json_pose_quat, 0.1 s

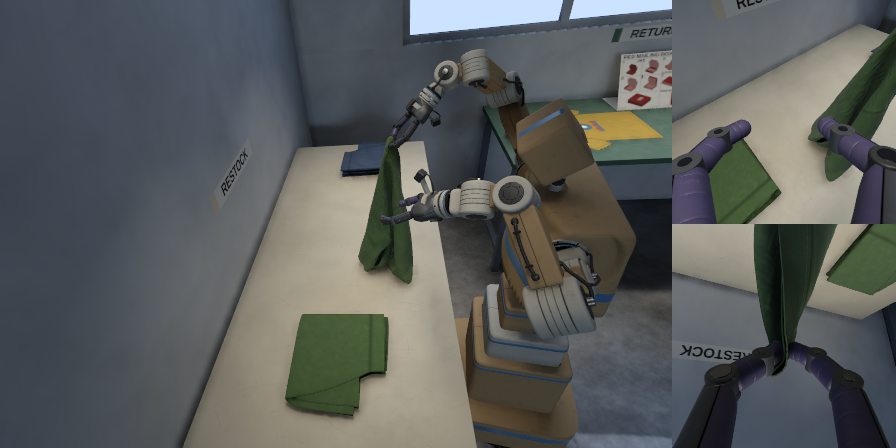R 489 -48 1271, 63 33 -71, -47 88 0, 0, tips 0 -6 147, 0 9 148. L 449 233 1230, 75 -43 -50, -50 -87 0, 59, tips 0 38 146, 0 -38 146. Base. Camera 351 953 1790, 26 -73 -63, -96 -24 -11
{"right": {"position": [0.489, -0.048, 1.271], "rotation": [0.372, -0.223, 0.897, 0.091], "gripper": 0.000, "thumb": [0.000, -0.006, 0.147], "index": [0.000, 0.009, 0.148]}, "left": {"position": [0.449, 0.233, 1.230], "rotation": [0.127, 0.836, -0.224, 0.485], "gripper": 0.059, "thumb": [0.000, 0.038, 0.146], "index": [0.000, -0.038, 0.146]}, "base": [0.000, 0.000, 0.000]}

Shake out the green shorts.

{"right": {"position": [0.489, -0.049, 1.271], "rotation": [0.372, -0.222, 0.897, 0.091], "thumb": [0.000, 0.027, 0.124], "index": [0.000, -0.037, 0.113]}, "left": {"position": [0.449, 0.232, 1.231], "gripper": 0.060}}
